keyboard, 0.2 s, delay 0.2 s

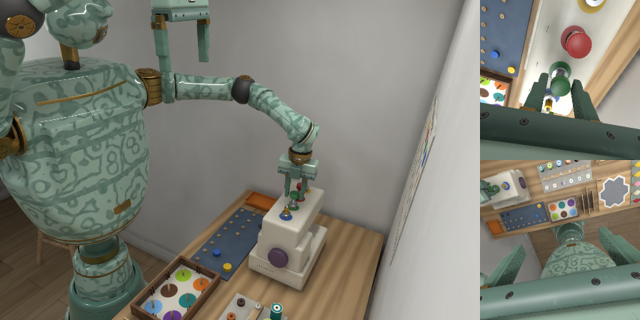R -101 135 668, 5 100 -3, -50 0 -87, 110. L 193 565 864, 0 100 -1, 93 -1 -36, 35. Base. Camera 847, 2 46 89, 100 -4 0

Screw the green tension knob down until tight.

L> x18
